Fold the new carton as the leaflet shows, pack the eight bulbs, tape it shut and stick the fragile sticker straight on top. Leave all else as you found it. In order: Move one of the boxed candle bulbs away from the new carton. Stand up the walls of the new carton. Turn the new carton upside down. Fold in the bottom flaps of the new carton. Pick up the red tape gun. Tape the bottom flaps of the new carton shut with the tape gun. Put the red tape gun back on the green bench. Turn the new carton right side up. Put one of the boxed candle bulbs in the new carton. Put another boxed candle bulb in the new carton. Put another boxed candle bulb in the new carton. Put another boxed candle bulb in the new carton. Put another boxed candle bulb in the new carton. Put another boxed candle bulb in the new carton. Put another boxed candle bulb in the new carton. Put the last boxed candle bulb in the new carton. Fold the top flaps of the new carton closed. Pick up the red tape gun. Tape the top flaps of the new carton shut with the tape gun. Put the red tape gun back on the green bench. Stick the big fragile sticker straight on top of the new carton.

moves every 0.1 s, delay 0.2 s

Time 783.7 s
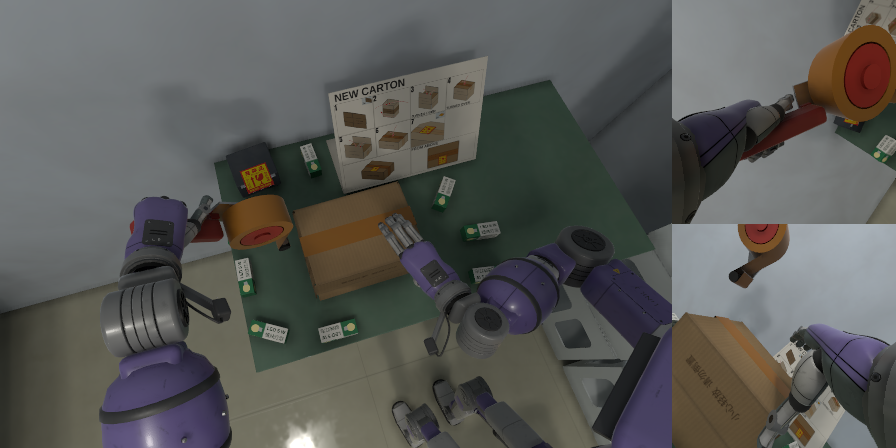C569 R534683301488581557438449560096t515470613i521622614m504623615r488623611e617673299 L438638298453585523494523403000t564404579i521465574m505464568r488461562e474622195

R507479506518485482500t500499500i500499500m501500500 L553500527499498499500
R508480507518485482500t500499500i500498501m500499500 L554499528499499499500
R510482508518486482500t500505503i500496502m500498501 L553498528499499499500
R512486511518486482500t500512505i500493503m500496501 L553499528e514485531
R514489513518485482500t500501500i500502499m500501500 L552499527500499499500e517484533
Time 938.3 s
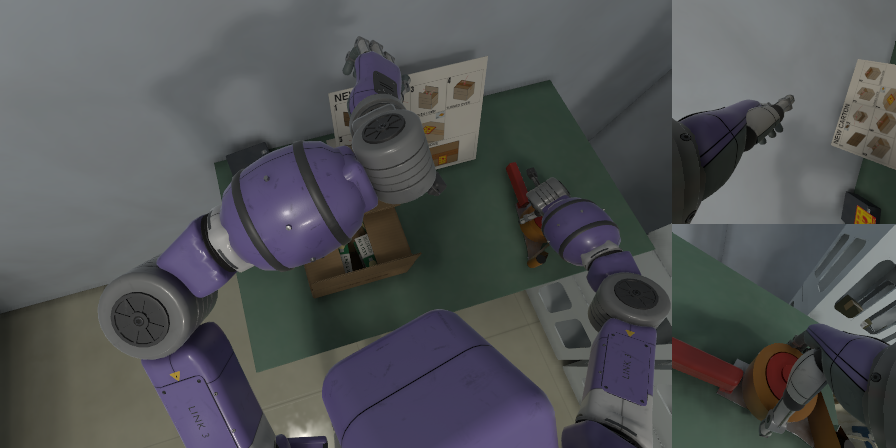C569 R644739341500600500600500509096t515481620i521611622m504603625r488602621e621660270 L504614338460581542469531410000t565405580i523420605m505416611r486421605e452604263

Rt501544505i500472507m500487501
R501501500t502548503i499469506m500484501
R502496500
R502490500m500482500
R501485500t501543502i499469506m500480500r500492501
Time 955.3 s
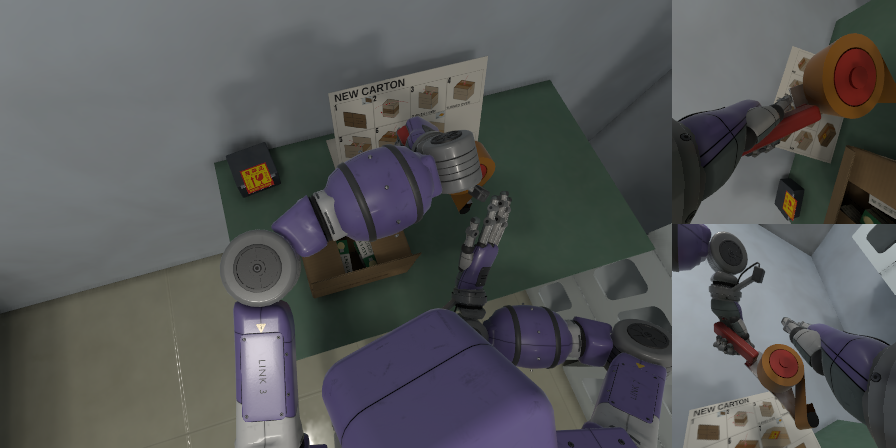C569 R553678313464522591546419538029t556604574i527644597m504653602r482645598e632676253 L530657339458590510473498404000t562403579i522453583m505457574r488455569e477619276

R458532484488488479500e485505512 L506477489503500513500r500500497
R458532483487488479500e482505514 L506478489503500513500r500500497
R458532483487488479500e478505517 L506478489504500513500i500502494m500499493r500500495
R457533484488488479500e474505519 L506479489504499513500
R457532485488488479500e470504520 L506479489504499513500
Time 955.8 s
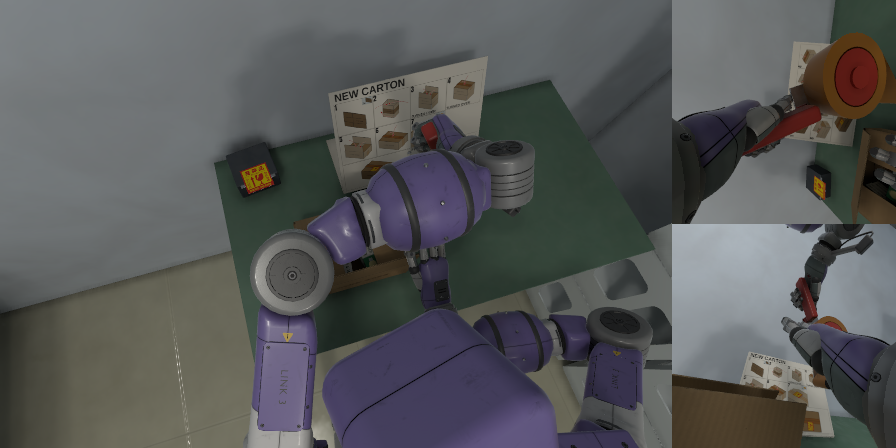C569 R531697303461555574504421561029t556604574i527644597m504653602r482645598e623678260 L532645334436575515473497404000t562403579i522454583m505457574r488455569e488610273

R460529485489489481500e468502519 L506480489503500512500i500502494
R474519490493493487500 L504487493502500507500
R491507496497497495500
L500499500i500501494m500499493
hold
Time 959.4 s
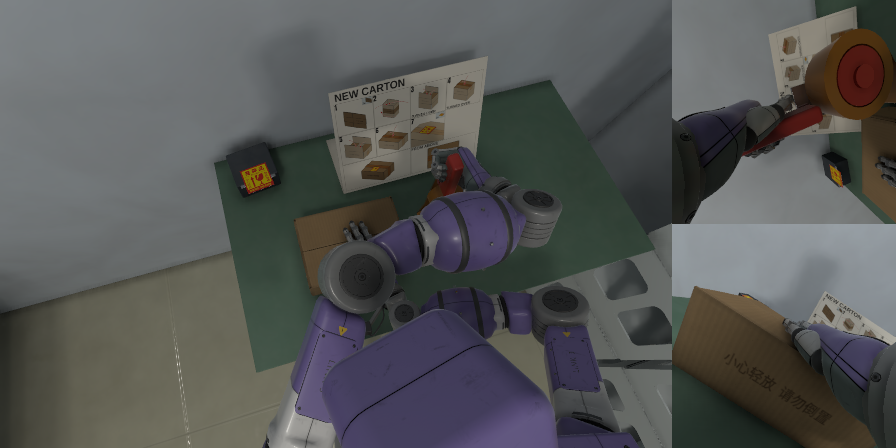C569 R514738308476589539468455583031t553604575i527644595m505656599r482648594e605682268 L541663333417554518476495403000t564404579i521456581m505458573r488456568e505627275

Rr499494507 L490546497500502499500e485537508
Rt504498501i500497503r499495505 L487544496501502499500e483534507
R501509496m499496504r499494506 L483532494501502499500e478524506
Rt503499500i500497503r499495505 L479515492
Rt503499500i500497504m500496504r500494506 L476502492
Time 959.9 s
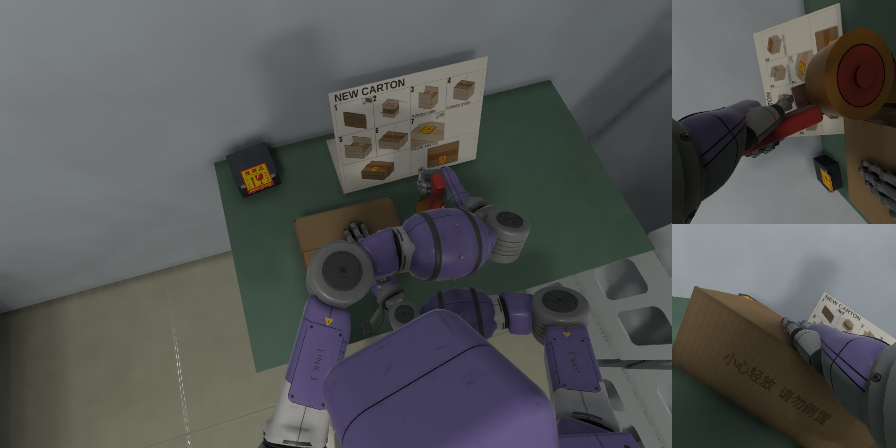C569 R514738308476588540468454583030t557603575i527643597m504654601r482646596e605683268 L536682331418553521473497404000t564404579i521456581m505458573r488456568e497643279

Rm500496504r500495504 L475500492i500501494
Rt502499500r500494506 L480498494e480493502
Rt501499500i499499501m500497504r500495504 L486496496r500500495e488491501
Rt499500500r500494505 L494490498i500502495
Rr499496502 L501483501
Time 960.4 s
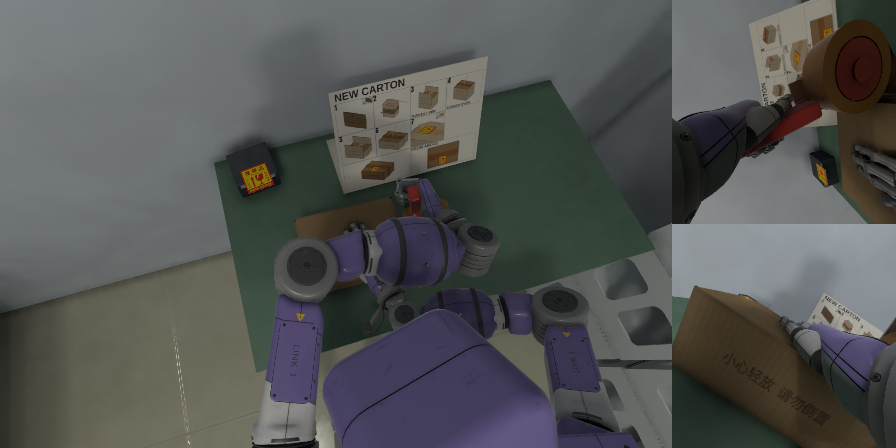C569 R514738309476588541468453582030t558603574i527642598m504653602r483645597e605683268 L526682328419555522472498404000t563403578i521456579m505458573r488456568e485641280

Rt501500501i499500501r499496503 L506477503
Rt500500501r499498501 L507475503
Ri500499501r500497502 L505476501499500501500i500501495
Ri500497504r500497502 L499478500500500499500e499483499
Rt498500502i501498501r500494505 L492485497500500497500t501501501m500499494e490481499
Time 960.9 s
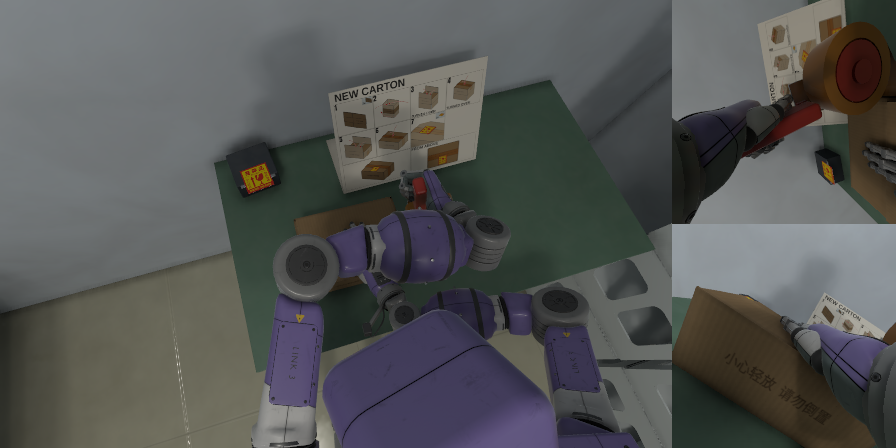C569 R514738308476588540468454583030t558603574i526644597m504654601r482646595e605683268 L528672328419554522473498404000t563403579i521457578m505458572r488456567e488636280

Ri500495505m501495505r500496504 L485492495501500495500e480481498
Rt500499501i501497502 L481498494501500494500e476485498
Ri501499500m501495505 L478500494501500494500i501501494e473485497
Rt498500501m501495505r501496504 L475505494501500494500e472492497
Rt498500501m500495506r500496505 L473504493501500493500e468492495
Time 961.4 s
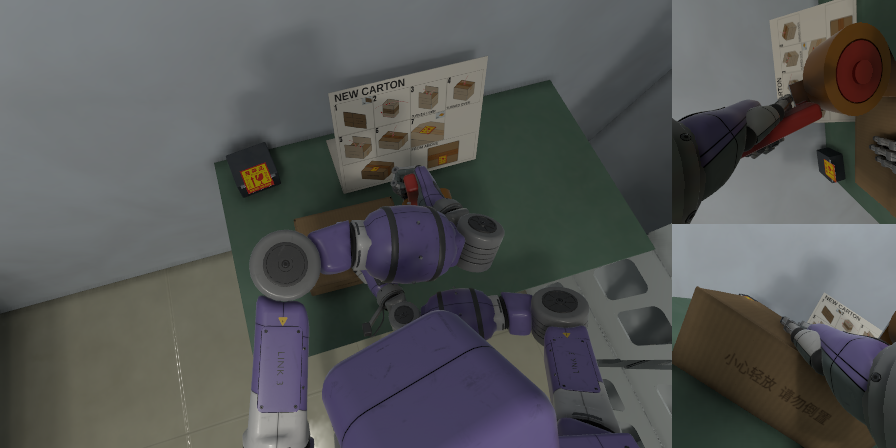C569 R514738308476588540468454583030t557603574i527643597m505654601r482645595e605683268 L521669326423560523473502404000t563403578i522457578m505458572r488457567e478628279

Ri500501500 L470506493501500493500e467491493
Rt498500501m500494507r499496506 L468509492501500493500e464494491
Rt498501500i499500501 L468509492502500492500m500499494e461499489
Ri499499502 L468510492502500491500
Ri499499501r500495506 L474508494501500493500
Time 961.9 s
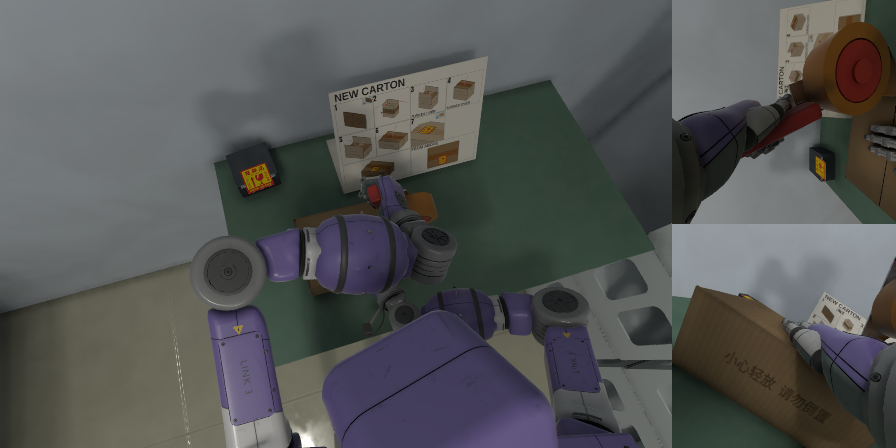C569 R514738308476589540468454583030t554604575i527644596m505654601r482646595e605682268 L506672322433570526473510404000t563403578i522458578m505458572r488457567e459625274

Rt501500500i500500499m500493507
Ri500499500r500495507 L498501501
Ri500499501m501493507r501494507
Rt501500500i500500499r501494507
R500501498497500499500t501500500m501493507r501495506 L498502500501500500500
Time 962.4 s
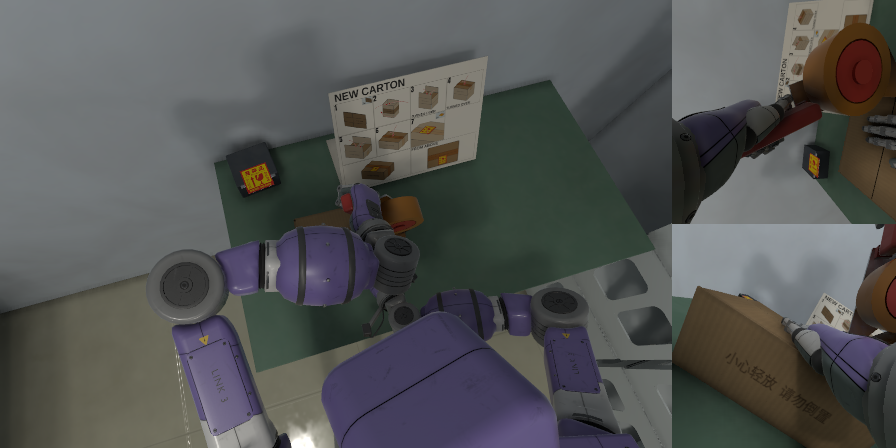C569 R514738308476588541468453583029t556604575i527643597m504654601r482646596e605683268 L500674320438574526474513404000t563403578i522458578m505458572r488457567e450626271

R499489496497502499500t499500500e499493507 L495503500501500499500m500499493
R501483486497502500500m501494507e502493505 L492504500501500498500
R507487468498501500500i501503496m500495505r500499501e508500497 L490505499501499497500
R512496455i501503496m499504496r500504495e512508489 L490504498501499498500
R514504451t501500500m499506494e511513485 L491505499501500498500
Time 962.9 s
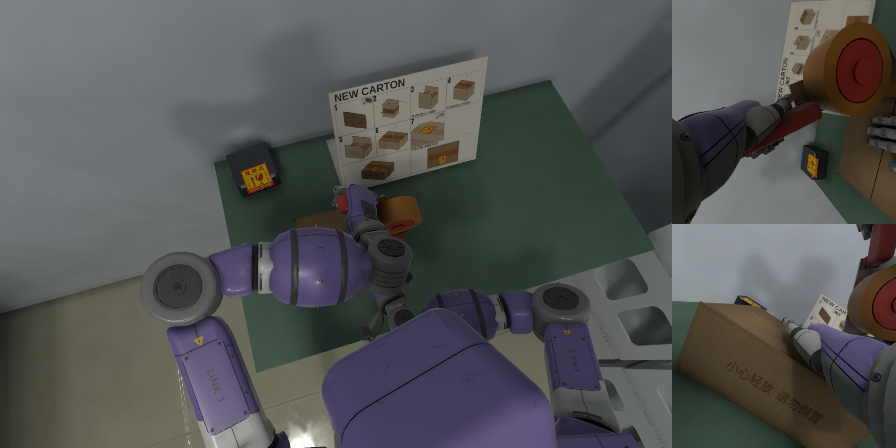C569 R515733302478589539470455584025t555604575i526642600m505647609r483641602e606681269 L497675320441576527475515404000t563403578i522458578m505459572r488457567e446628269

R511513462m500506493r500502497e507514486 L491505499501500498500
R506524482m500503497e501514489 L490505499501500497500
R501525495e497511493 L485507498501500496500
R500516499i500501499 L476511495502500493500
L469515493503500491500e466511474
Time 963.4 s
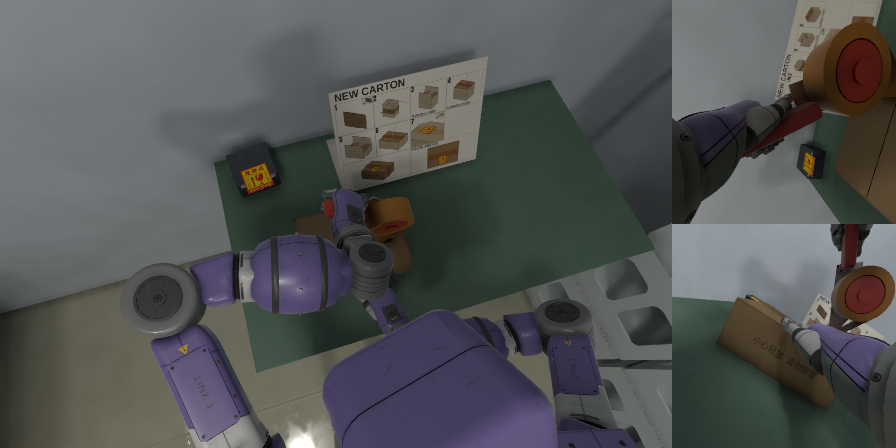C569 R519739287477588541471454584032t556604575i527645595m505656599r483648594e609688263 L492678319447580529476519405000t563403578i522458578m505459572r488457567e439630265

Ri499496504r499496504 L466517492503500490500e462512468
Ri500496504r499494508 L466516492502500490500
Rm500495506r499493509 L465515491502500491500
Rm500494507r500492510 L465513491502500493500
Ri500496504m500493508r499493508 L466512492502500494500
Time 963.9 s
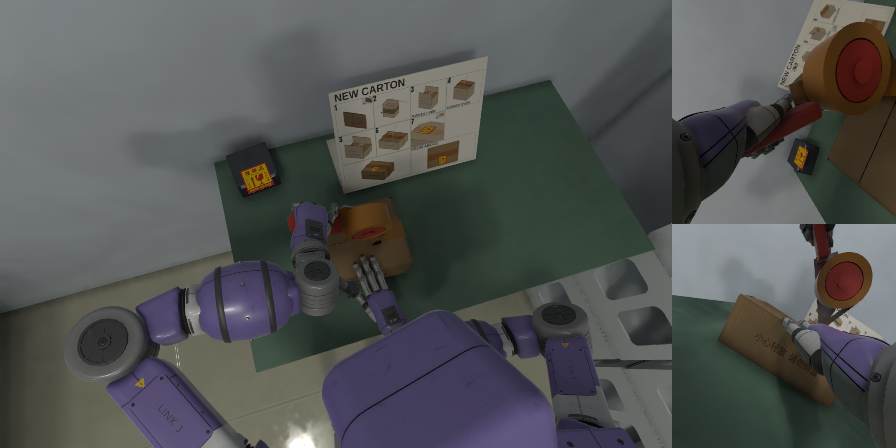C569 R519740287477588542471452583033t556604575i527647593m504658597r482650591e609689262 L476686314462587533481527406000t563403578i522458578m505459572r488457567e420637248

Rm500492509r499493509 L466511492501500495500
Ri500496504r499492510 L464511491501499495500
Rm500492509r499491510 L465511491502500495500
Ri500496505m500492509r500491510 L466511492502500496500
Ri500496505m500492510r500490511 L466512492501500497500
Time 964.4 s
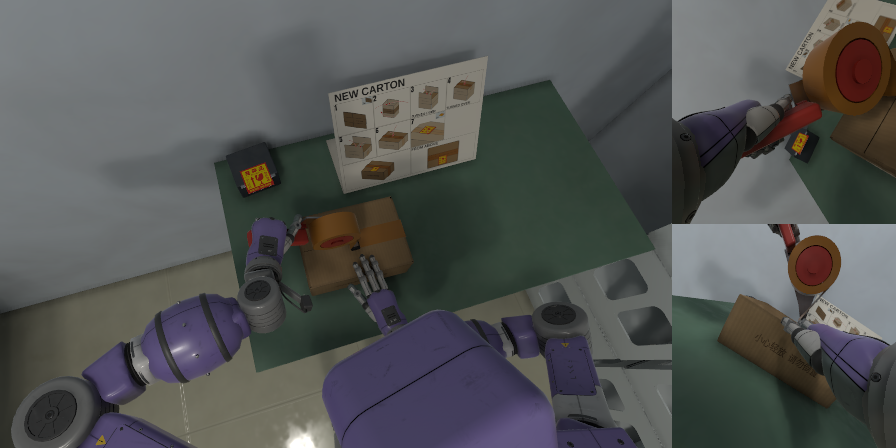C569 R519739287477587543471452583032t556604575i527645593m504656598r482649593e609689262 L459691309473589536485533407000t563403578i522458578m505459572r488457567e408642225

Ri500496506m500491510r500489512 L465512492501500496500
Rm500490511 L465512492501500496500
Ri500494507r500488513 L464512491501500496500i500501495
R501500500i500493508m500489511r500488513 L472509493501500497500
R501486501m500489511r500487513 L484505497
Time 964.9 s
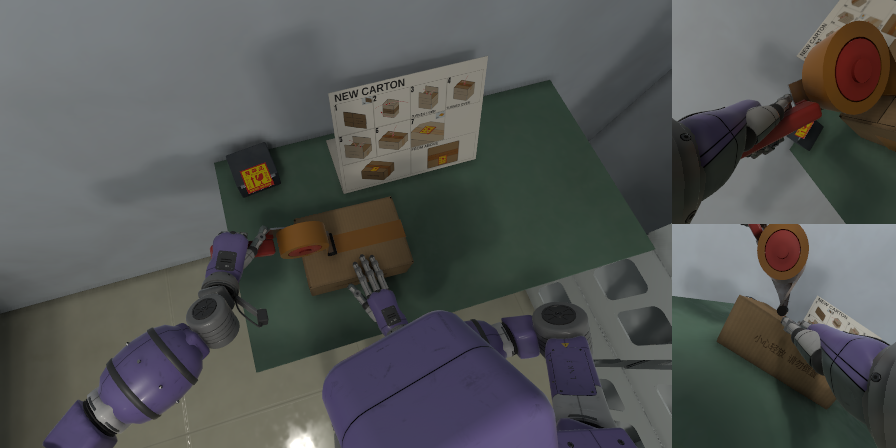C569 R519739287477587543471451582031t556604575i527645595m504655600r482647594e609689262 L442697305482591539488537408000t563403578i522458578m505459572r488457567e405644204

R500481513r500488512e503484510 L494502500
R499487532i499500500e501480514 L498501500500500502500
R499496548i500504496m500503497r500495505e500480514 L497502499
R499502550i500505495m500507493r500506494e498485511 L497503500500500501500
R499510539m500507493e496493506 L497502500
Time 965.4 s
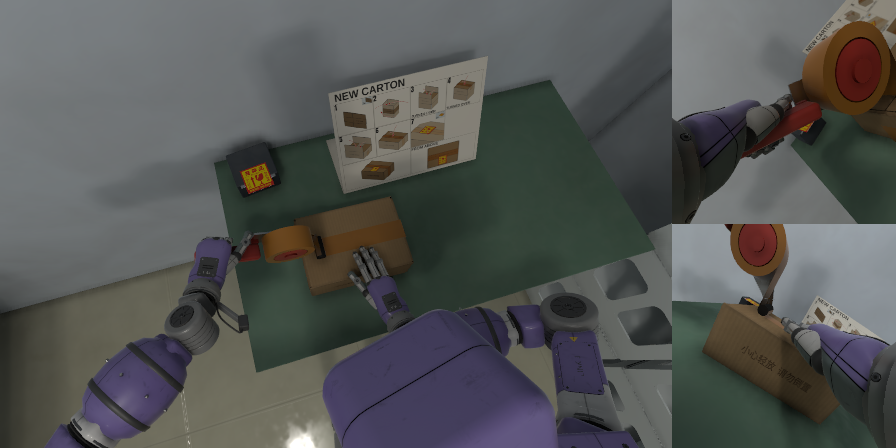C569 R519734298478589539470455584024t556604575i526640601m504645610r482635608e610682267 L437699304484591539489538408000t563403578i522458578m505459572r488457567e405644200

R499523519i500501498m500505495r500507493e493505499 L497502499
R500525505 L497502499
R501517499r500501499
Rr499498502
Rm500498503r499497503 L500501502
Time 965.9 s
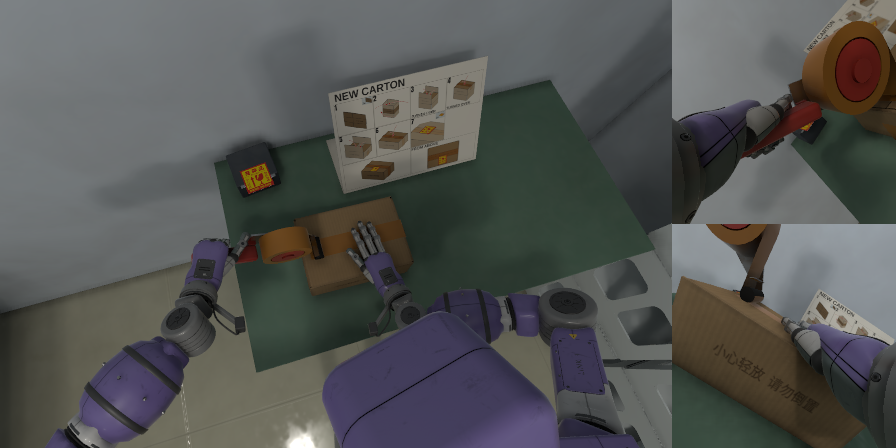C569 R518738308477588541471454584030t555604574i527644596m504655600r483647595e608682267 L436699303485590540489539408000t563403578i522458578m505459572r488457567e405644199

Ri500499502r499497504
Ri500498502m500496504r499498503 L494502500500500501500
Ri500498503m500496505r499497504 L483506499500501499500
Rr499495506 L475507497500501498500e502502484
Ri500497503m500495506 L472505497500501499500e502502484
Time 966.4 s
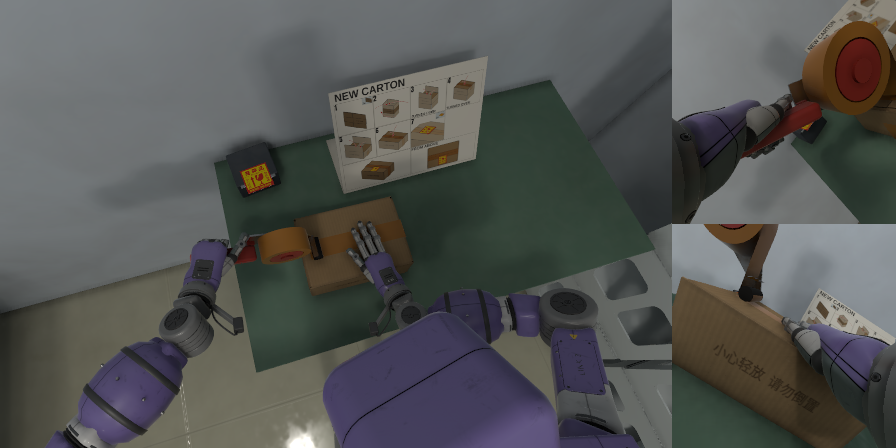C569 R518738308476588540471454584031t556604574i527645595m505655599r483648594e608682267 L433700303487591540490539409000t563403578i522458578m505459572r488457567e405644197

Ri500499501r499494507 L473502498500501500500e501500487
Ri500499501r499494507 L474497499e501498489
Ri499497503m499495505r499493508 L481498501500500501500i500501494
Rm499495506 L491502503r500499495
Rm499495506r499493508 L502506505
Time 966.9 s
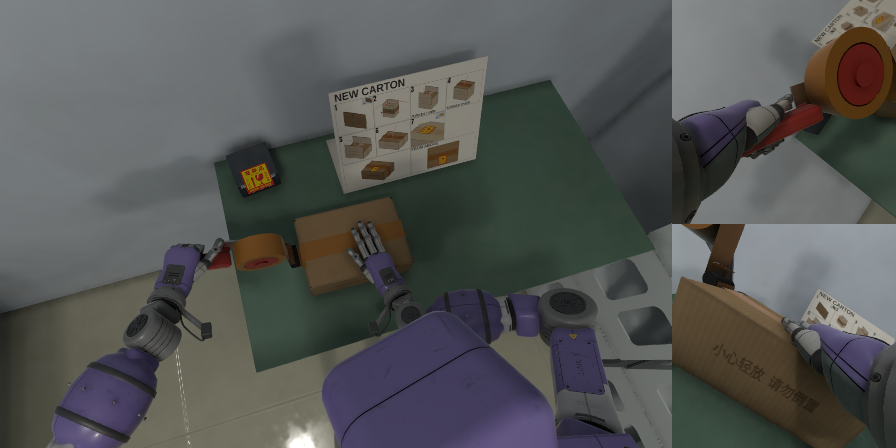C569 R518738309476588541471453583030t556604574i527644596m505655600r483647595e608682267 L420701301488591540489539409000t564404579i522459578m505459571r488457567e405644191

Rm500494506r499492508 L510505506
Ri500497503m500495506 L516502507
Ri500497504m500494506r499492508 L518501507
Rr499492509 L515504505500500497500
L513510503i501501493
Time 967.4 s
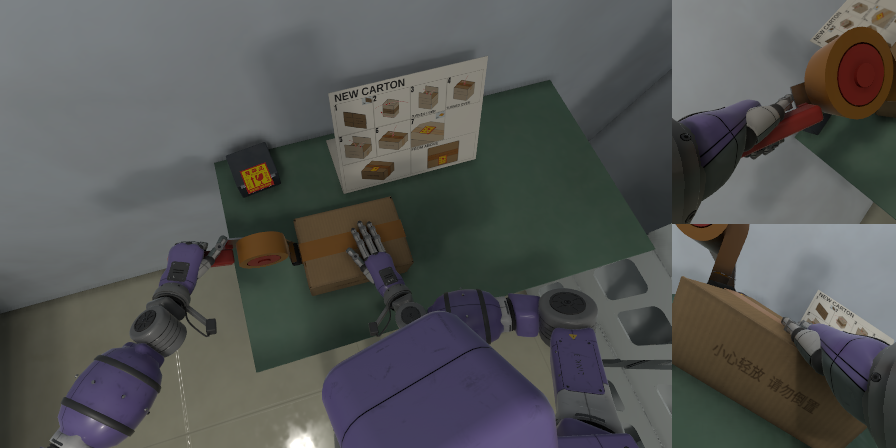C569 R518738309476588542471453583029t556604574i527643597m504654601r482646596e608682267 L424703303487590541489539409000t564404579i521459578m505460571r488457566e405644195

Rt500499500i500498503 L512516503m501498493r500499495
R500513497496500498500r501492509 L511518503
Ri501499501r502491509 L510520502
Ri501498502m503495506r504491509 L510521502
Rt505498500i501498502 L514513503499501507500
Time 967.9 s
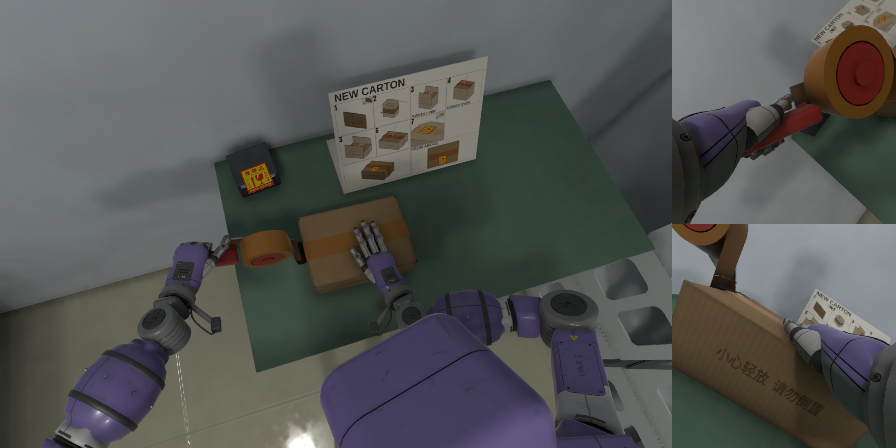C569 R519738309477588542473452584029t553604574i526643598m502654601r479646596e609682267 L425708304492591541492541409000t563403578i522460577m505460571r488458566e405645197

Rt506498500i502499501m504494506r505491510 L522497505497500515500m500498493
R498513496 L526485506495500522500
Rt505498500i503499500r506491510 L529483505494500525500
Ri503499500m504494506r506490510 L528483505494500526500
R501501502500500500500i503499500m504494507r507490510 L500501502500500498500i500500494
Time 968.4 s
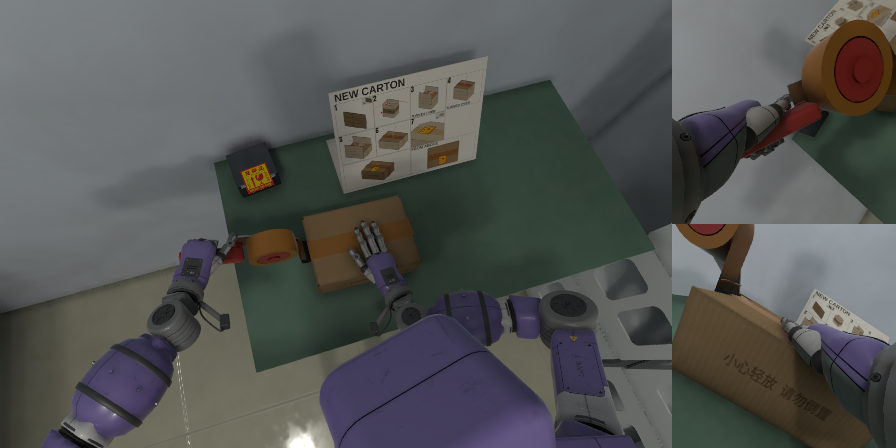C569 R519738309477587543473452584030t558603574i525643598m504653602r479646596e608682267 L429701305480590538485536408000t562402578i522460576m504460570r488458566e405644200

Rt501500500i503499499
Rt499501500i502500498r506491509 Li500500493m501498493r500499495
Ri500502496m499498503r503492508
Rt496502500i499503495m499498502r502493507 L500498500501499503500
Rm498497503r502494506
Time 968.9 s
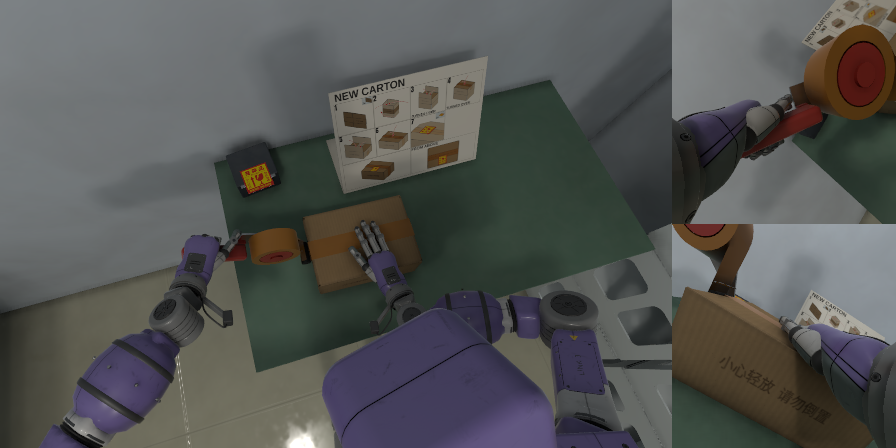C569 R520737310476586545475450583027t559603574i528640601m508650606r485642600e609683266 L430702306482591538486536408000t563403579i521461576m504461570r488459565e405644200

Ri499503496m497498502r501495505
hold
Rr501496504 L500500500
Rm498499501r501496504 L500500500499500498500
R499505499497499499500r501497503 L499501500499500497500
R500507498496499499500m498499501r501497503 L498504499500500495500
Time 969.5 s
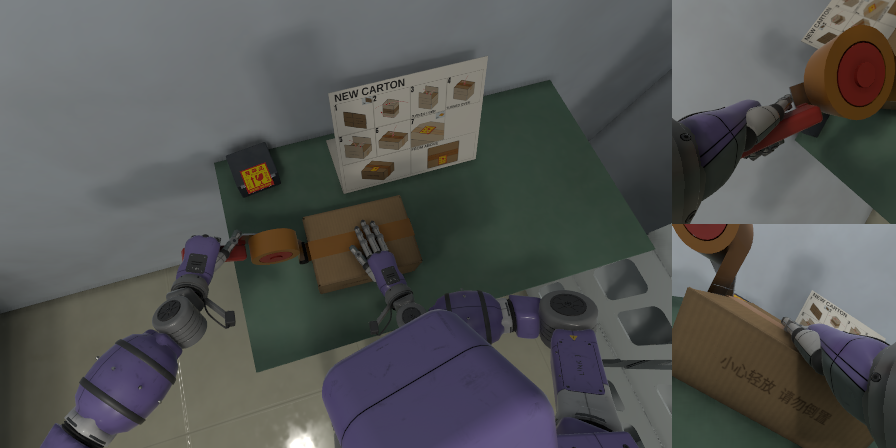C569 R519737310476586545474450583026t556604574i527641600m505650606r483643600e609683266 L429702306479590539485536408000t563403579i521461576m504461570r488459565e405644200

R500509498496499499500i500502497m498500499r501497503 L497507498500500493500
R501510497495499498500i500502497m499500499 L496509498500500493500
R501511497i500502497m499500499r501496504 L495509499500500493500
R501513497494499497500t501500500i501502497m499500499 L495509499500500493500
R501515497i501502497m499499501 L496508499501500493500
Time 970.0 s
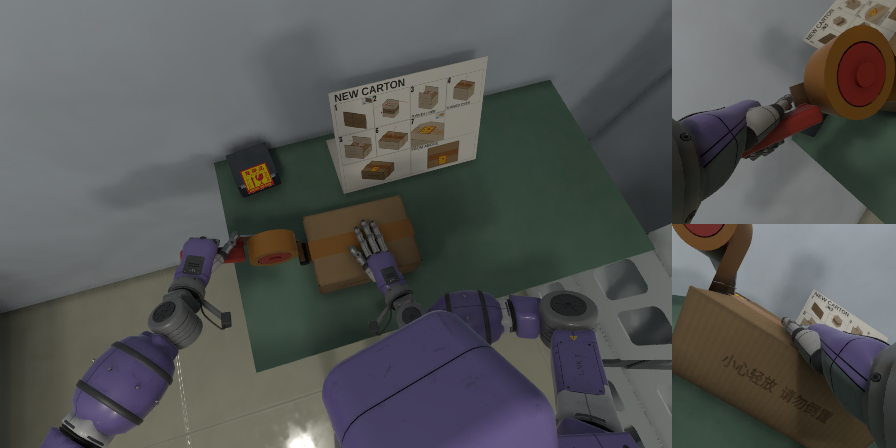C569 R519738310477587543473452584029t555604574i526643598m504653602r483645597e609682267 L428705305485591538488537408000t563403579i521461576m504461570r488459565e405644199

R502516497494499497500t501499500i501501497m499499501 L496508500501500493500
R502517497t501499501i501500499m499500500 L498508501500500493500
Rt501499501i501500498m499499501 L503506502
Ri500499499m499497504r500493508 L507505502500500496500
R501517497i501500497m499496505 L507505502
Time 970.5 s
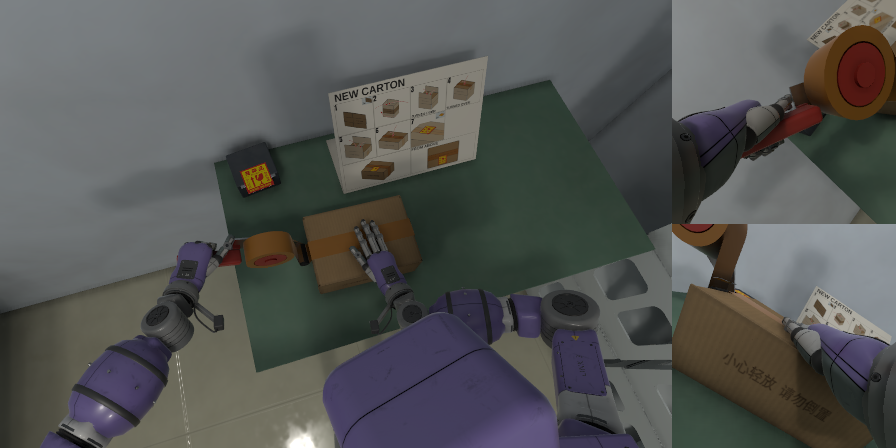C569 R520738309478589541472454585031t555604574i527645596m504656598r483647594e609682267 L427709305494592539491538408000t563403579i521461576m504461570r488459565e405645199

Rr500493509 L505506502500500497500
Ri501501496m500497504r500492509 L504508502i501500493
Ri500500497r500490511 L504510502
Ri499498504r500491511 L504510502
Rm500495506r500489512 L504510502
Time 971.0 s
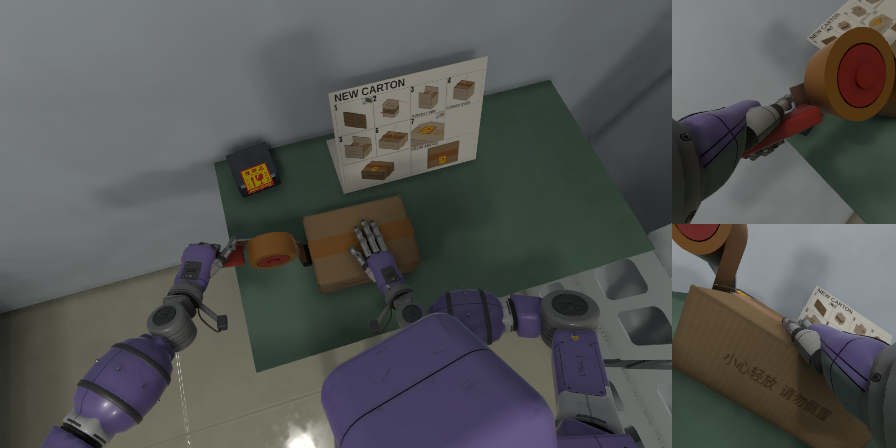C569 R520738309477589540472455585031t555604574i528645592m504656598r483648594e609682267 L428712305495592539492539408000t563404579i521462576m504461570r488459565e405645201

Rm500495507r500488513 L503509502
Ri499497505m500494507 L503508502
Ri500499502m500494507r499488513 L504505502
Rt502498501m500493507r499487513
Ri500498502m501494507
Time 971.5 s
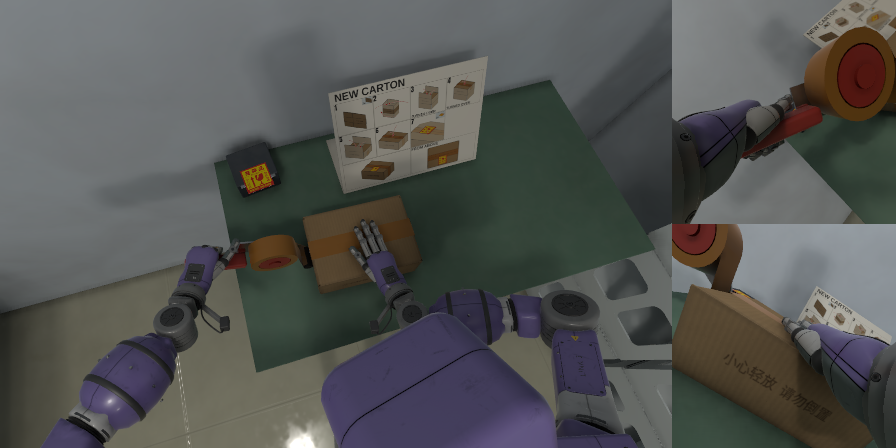C569 R520738309478589541472454584030t555604574i527644596m504655600r483647595e609682267 L428717305496592539492539408000t563404579i521462576m504461570r488459565e405645203

Rm501493507
Rt502499500m500493508r499487513 L506496502500500501500
Rt504498500i499498502r499486513 L512487504499499506500
Rm500493508 L518478504497499511500
R501518496494500497500t505498500r499486514 L521474504496499514500
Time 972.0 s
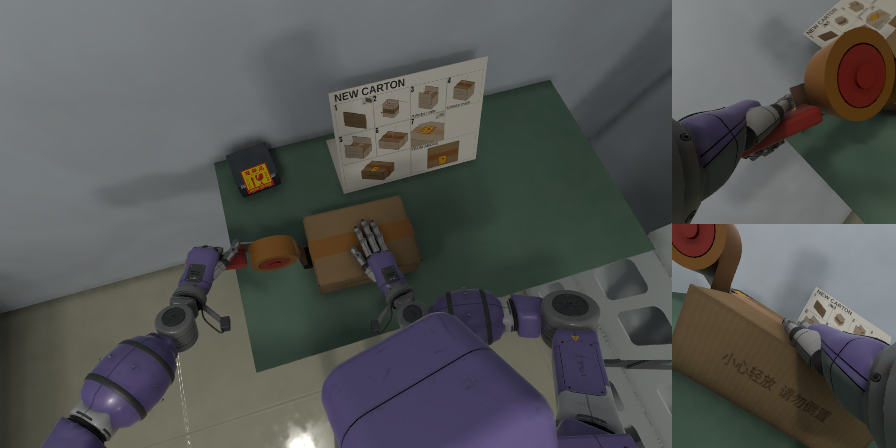C569 R520738310477588541472454584030t554604575i527644596m504655600r483647595e609682267 L428716305493592539491539408000t563404579i521462576m504461570r488459565e405645203

Rt506498500i499498503 L522476503495499514500
Rt506498500m500492508 L522476503495499514500
Rr498485515 L522476504496499513500
Rm500492509r498484515 L522477505496500513500e505491530
Rt501499500m500492509 L522479506496500513500e507490533
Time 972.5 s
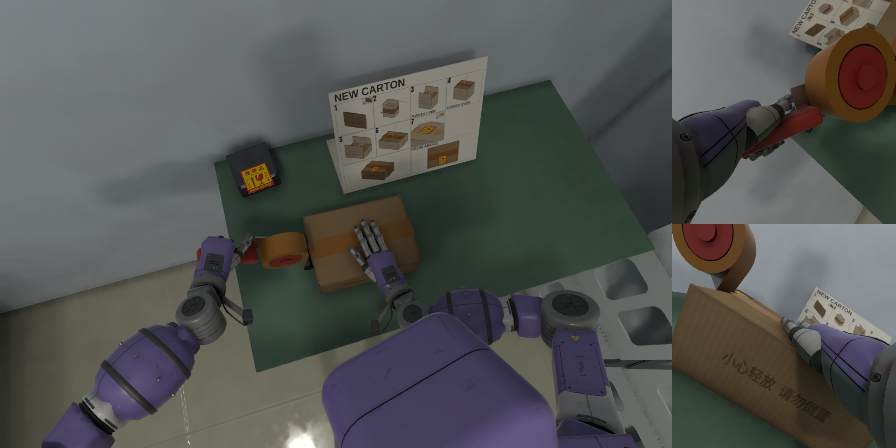C569 R520738310478588541472454584031t558603574i527644596m504654601r483646596e609682267 L436704306468589532483528405000t564404579i521462576m504462570r488459565e405644211

L522479507496500514500
R501516496t498501500r498484515 L515483504497499510500
R501511495t498501500m500492508 L497490500499499502500
R501505496i499498502e499495505 L480494496501500495500
R501499496t500500501r499483515e501492506 L471495493501500492500
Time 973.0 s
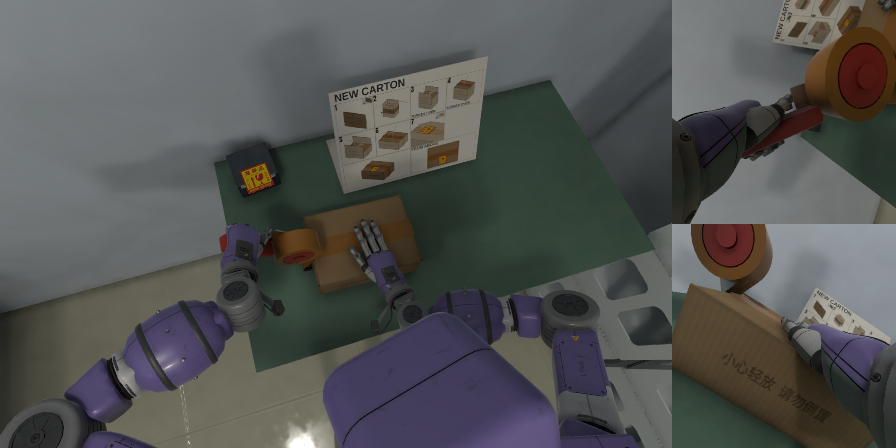C569 R520738310478588541472454584030t557603574i527644597m504654601r482646596e609682267 L444694308447580527478517404000t564404579i521462576m504461570r488459565e408640223

R505489494m501492508e506489504 L472487492502500492500
R513475490i500501499m501494506r500486512e516482501 L476471494502500492500
R520463487t499500500m501498501e524477499 L478457494502500492500
R522456486m500506494r500499501e527474497 L479450494501500492500
R518463487i501501499m500507493r501508494e522478496 L483459495501500494500
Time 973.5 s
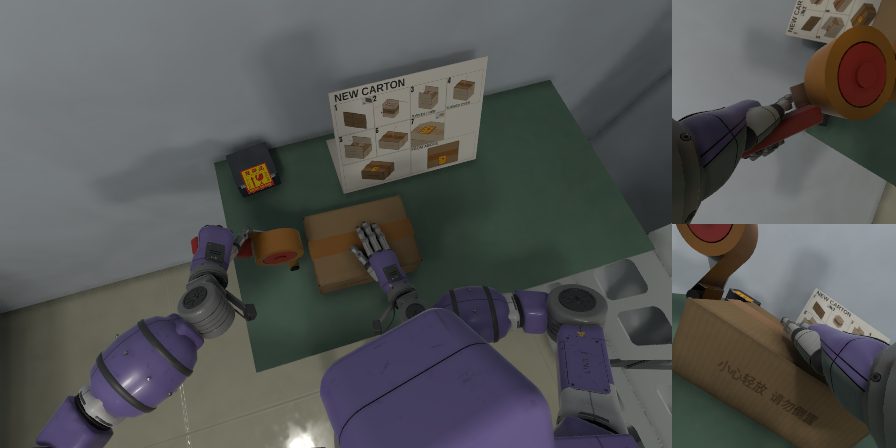C569 R523730307480590538471458586026t556603575i526642598m504646610r481631610e615675268 L431686305455585529480522405000t564404579i522462576m504461570r488459565e405642204

R510477493r501510492e513486498 L490475498501500496500
Rr501510491
Rm500501499r500508492
L501499500
hold
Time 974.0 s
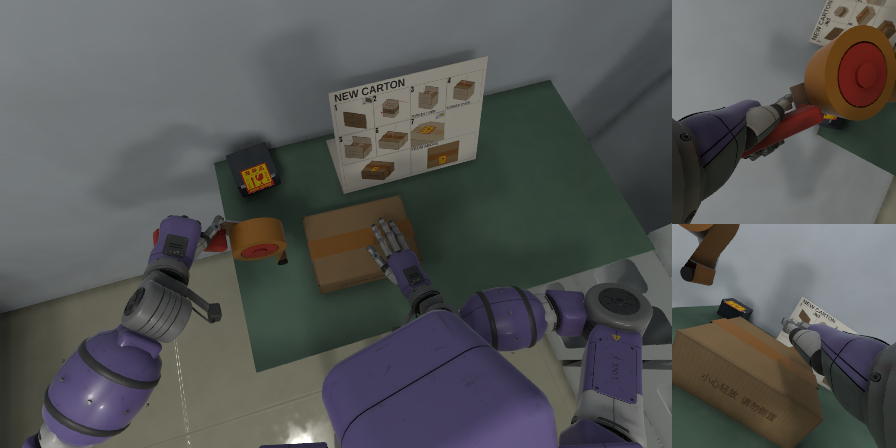C569 R529718303480591537471459586029t555604575i527644597m505653603r482641602e621669267 L425672303460587530481524405000t564404579i522462576m504461570r488459565e405643199

R501501499
R500502499
hold
hold
hold
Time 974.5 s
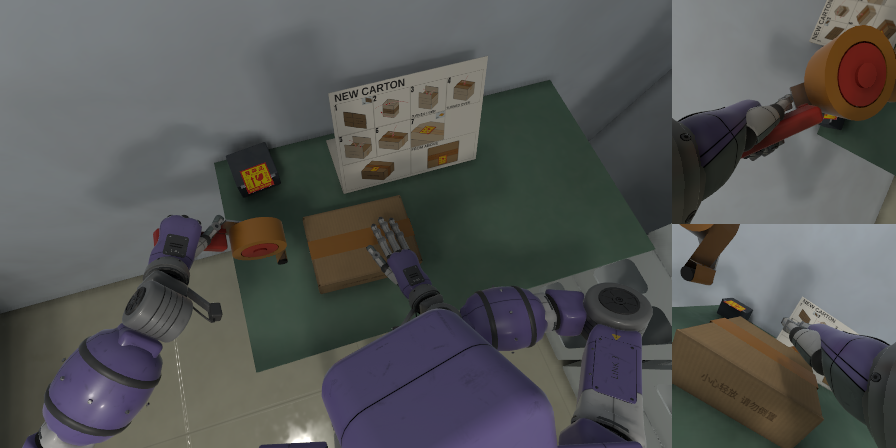C569 R529718303480591537471459586030t555604575i527644597m505653602r482645598e620669267 L426672303460586530481524405000t564404579i522462576m504461570r488459565e405643199

Rt502500500
Rt520485506i498497503m500498502r500499500
Rt530454522i496492507m499492505r502499501
Rt515420536i495491507m499485506r503493504
Rt475399535i496490506m499482503r505488506
Rt434403512i498493504m500489500r504491504
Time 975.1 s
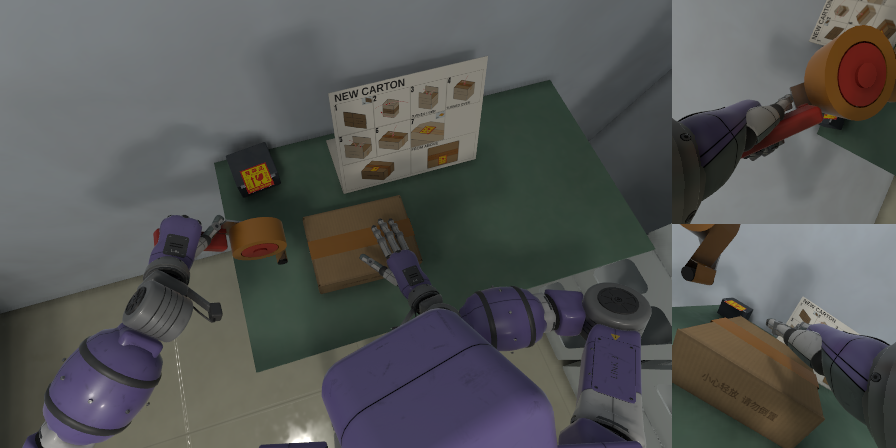C569 R529718303480591537471459586063t583563596i523636603m504644608r484642600e620669267 L425672303460586530481524405000t564404579i522462576m504461570r488459565e405643199

Rt443437497m500494499
Rt463468488m500497500r501497500
Rt491489492
Rt495496495
Rt496499498
